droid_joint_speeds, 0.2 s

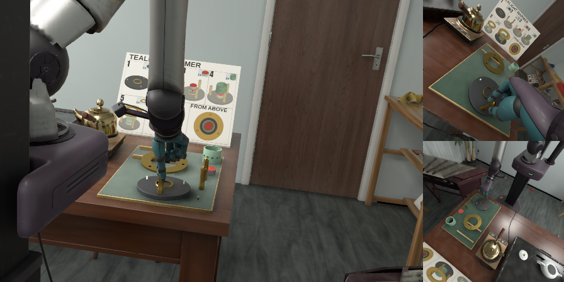R joints 34 45 10 124 -34 -25 0, 470 -109 860, 5 0 -100, 99 10 4, 0, tips 9 37 125, 21 56 126, 7 45 70, -10 40 63, -22 41 56. Torso joints 737. Camera -585 -377 1271, 95 14 -28, 18 -98 11

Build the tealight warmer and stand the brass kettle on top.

[0.00, 0.00, 0.00, 0.00, 0.00, 0.00, 0.00, 1.00, 0.005, 0.004, -0.006, -0.008, -0.001, -0.004, 0.000, 0.000, 0.000, 0.000, 0.000, 0.000, 0.000, 0.000, 0.000, 0.000]
